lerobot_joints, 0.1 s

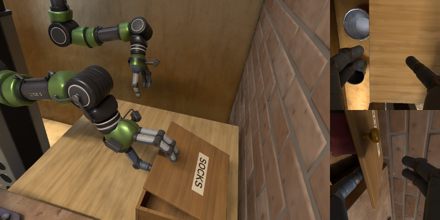R joints 5 7 101 2 -82 -4, 671 -255 987, 90 -1 -43, 43 0 90, 56, tips 0 -37 145, 12 36 147, -12 36 146. L joints 3 -5 111 41 -98 90, 463 166 913, 17 0 -98, -3 -100 0, 69, tips 0 44 146, 12 -42 147, -12 -42 147. Torso joints 709. Base. Camera 744 -613 1387, -18 80 -57, 96 27 7
{"right_j1.pos": 4.5, "right_j2.pos": 6.5, "right_j3.pos": 100.5, "right_j4.pos": 1.8, "right_j5.pos": -82.2, "right_j6.pos": -3.9, "right_grip.pos": 44, "right_thumb_x.pos": 0.0, "right_thumb_y.pos": -37.3, "right_thumb_z.pos": 145.2, "right_index_x.pos": 11.5, "right_index_y.pos": 35.7, "right_index_z.pos": 146.7, "right_middle_x.pos": -11.5, "right_middle_y.pos": 35.9, "right_middle_z.pos": 146.4, "left_j1.pos": 2.7, "left_j2.pos": -4.9, "left_j3.pos": 111.0, "left_j4.pos": 40.9, "left_j5.pos": -97.7, "left_j6.pos": 90.4, "left_grip.pos": 55, "left_thumb_x.pos": 0.0, "left_thumb_y.pos": 44.0, "left_thumb_z.pos": 145.7, "left_index_x.pos": 11.5, "left_index_y.pos": -42.4, "left_index_z.pos": 147.0, "left_middle_x.pos": -11.5, "left_middle_y.pos": -42.5, "left_middle_z.pos": 146.7, "t1.pos": 709.3, "forward.pos": 0.0, "left.pos": 0.0, "turn_left.pos": 0.0}

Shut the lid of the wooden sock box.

{"right_j1.pos": 4.8, "right_j2.pos": 2.4, "right_j3.pos": 98.6, "right_j4.pos": 2.2, "right_j5.pos": -75.0, "right_j6.pos": -4.4, "right_grip.pos": 44, "right_thumb_x.pos": 0.0, "right_thumb_y.pos": -36.2, "right_thumb_z.pos": 146.2, "right_index_x.pos": 11.5, "right_index_y.pos": 36.2, "right_index_z.pos": 146.9, "right_middle_x.pos": -11.5, "right_middle_y.pos": 35.3, "right_middle_z.pos": 146.5, "left_j1.pos": 2.7, "left_j2.pos": -4.9, "left_j3.pos": 111.0, "left_j4.pos": 40.8, "left_j5.pos": -97.6, "left_j6.pos": 90.4, "left_grip.pos": 55, "left_thumb_x.pos": 0.0, "left_thumb_y.pos": 44.3, "left_thumb_z.pos": 145.7, "left_index_x.pos": 11.5, "left_index_y.pos": -42.7, "left_index_z.pos": 147.0, "left_middle_x.pos": -11.5, "left_middle_y.pos": -42.8, "left_middle_z.pos": 146.7, "t1.pos": 709.3, "forward.pos": 0.2, "left.pos": -0.1, "turn_left.pos": 0.0}
